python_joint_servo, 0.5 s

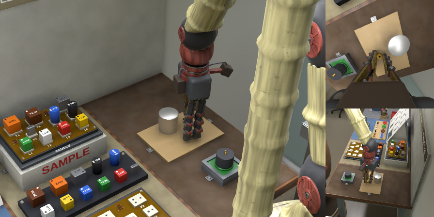R joints -1 20 33 96 0 30 -89, 560 13 874, 0 0 -100, 100 0 0, 18. Torso joints 251. Camera -397 452 1744, 74 -28 -61, -33 -94 3
arm.servo_j([-0.021, 0.356, 0.578, 1.684, 0.005, 0.519, -1.549])
arm.gripper.move(0.018)
torso.move(0.251)

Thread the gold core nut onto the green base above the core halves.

arm.servo_j([-0.011, 0.271, 0.579, 1.758, 0.001, 0.533, -1.731])
arm.gripper.move(0.010)
